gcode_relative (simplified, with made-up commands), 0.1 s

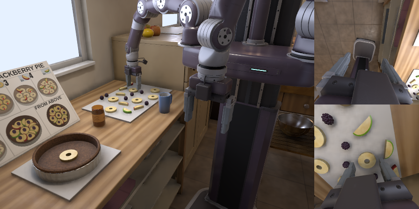R -95 -652 45, 0 0 -100, -7 -100 0, 72. L 349 2 213, 0 0 -100, 0 -100 0, 94. Base. Camera 849 201 502, -74 -53 -42, -59 81 0

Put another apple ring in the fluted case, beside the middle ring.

T1 G91 G1 X-0.6 Y-0.3 Z-4.5
